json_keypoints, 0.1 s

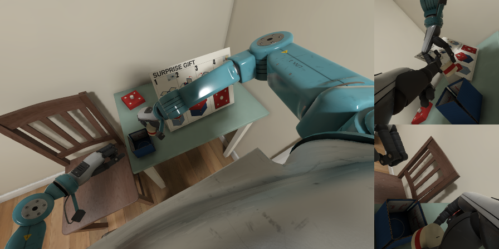R 447 -47 142, 6 4 -100, 82 57 7, 26, tips 15 18 124, 15 73 125, 6 45 63. L 394 126 115, 28 -41 -87, -50 71 -50, 0, tips 64 -96 80, 22 -62 93, 5 -63 98. Base. Camera 111 -33 627, 48 -26 -84, -48 -88 0
{"right": {"points": [440.0, -50.9, 261.8, 427.8, -59.8, 140.6, 465.6, -33.6, 143.6], "thumb": [15.3, 18.0, 124.5], "index": [15.5, 73.5, 125.2], "middle": [6.1, 44.6, 62.7]}, "left": {"points": [359.9, 176.1, 218.7, 389.0, 133.5, 109.8, 398.9, 119.3, 119.9], "thumb": [64.4, -95.6, 79.8], "index": [22.4, -62.1, 92.5], "middle": [4.9, -63.2, 97.6]}, "base": [0.0, 0.0, 0.000]}

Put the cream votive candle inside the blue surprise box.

{"right": {"points": [445.0, -8.2, 262.2, 440.1, -12.1, 141.4, 463.7, 7.3, 143.7], "thumb": [16.4, 32.3, 122.3], "index": [16.9, 59.8, 122.3], "middle": [6.2, 44.7, 62.7]}, "left": {"points": [359.9, 176.2, 218.8, 388.9, 133.5, 110.0, 398.9, 119.4, 120.1], "thumb": [64.7, -95.3, 80.0], "index": [22.4, -62.5, 92.2], "middle": [4.9, -63.2, 98.2]}}
